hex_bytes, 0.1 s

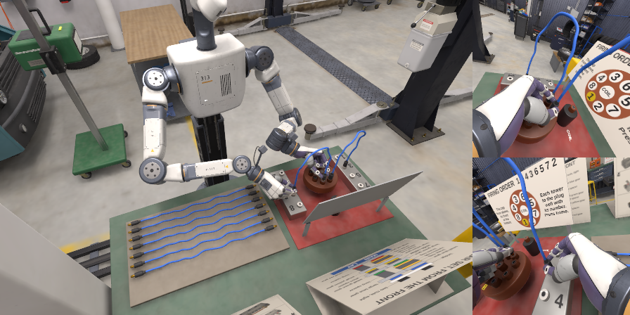R 186 806 583, 80 55 24, 30 -4 -95, 3, tips 16 34 124, 17 59 125, 7 45 63, -10 43 56, -22 41 51. L 305 770 622, 38 53 -76, -91 5 -42, 2, tips 16 -35 123, 19 -59 126, 7 -46 62, -10 -43 56, -22 -42 51. Base. Camera 902, -3 73 68, 100 4 0

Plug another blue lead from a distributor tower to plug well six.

7D77F882C7FF7D87F9FFF8038347CE8087CF7D08008008008008008008008008007F180A8197FA76F808FFF8107B17BF81E84D7B4800800800800800800800800800800800800
